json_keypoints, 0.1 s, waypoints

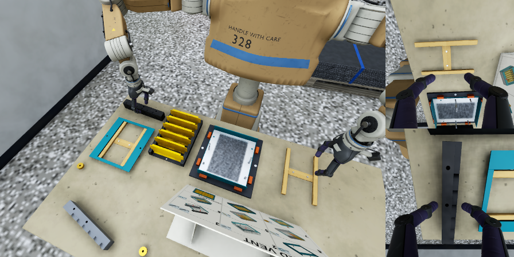R 283 -440 48, 0 1 -100, 100 -3 0, 45, tips 0 -31 146, 0 31 146. L 345 308 137, 0 -8 -100, 100 1 0, 56, tips 0 36 146, 0 -36 147. Base. Camera 754 13 740, -52 -22 -82, -37 93 -1
{"right": {"points": [283.2, -441.1, 167.8, 250.1, -438.9, 47.9, 315.3, -441.1, 47.7], "thumb": [0.0, -31.1, 145.8], "index": [0.0, 30.7, 146.5]}, "left": {"points": [344.1, 318.1, 256.8, 382.4, 308.3, 137.4, 306.9, 307.5, 137.1], "thumb": [0.0, 36.2, 145.8], "index": [0.0, -36.0, 146.9]}, "base": [0.0, 0.0, 0.000]}

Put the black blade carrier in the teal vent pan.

{"right": {"points": [281.7, -442.5, 154.3, 249.7, -439.7, 34.1, 315.2, -441.5, 34.5], "thumb": [0.0, -31.2, 145.8], "index": [0.0, 31.0, 146.5]}, "left": {"points": [344.1, 318.4, 256.8, 382.4, 308.2, 137.4, 306.9, 307.8, 137.1], "thumb": [0.0, 35.8, 145.8], "index": [0.0, -35.7, 146.9]}, "base": [0.1, -0.7, 0.000]}
